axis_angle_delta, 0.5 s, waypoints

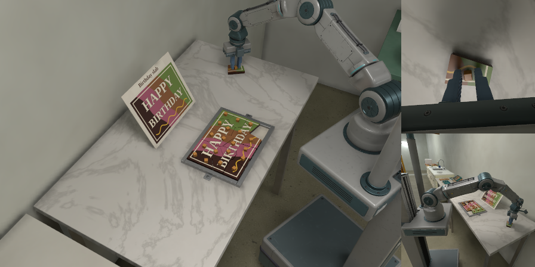R 719 15 29, 0 0 -100, -34 -94 0, 19. Base. Camera -326 1009 1124, 54 -41 -73, -61 -79 0

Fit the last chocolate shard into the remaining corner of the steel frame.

position: -0.1 0.0 0.0; rotation: 0.04 -0.99 0.14 0.1; gripper: 1.1
base: 0.0 0.0 0.0
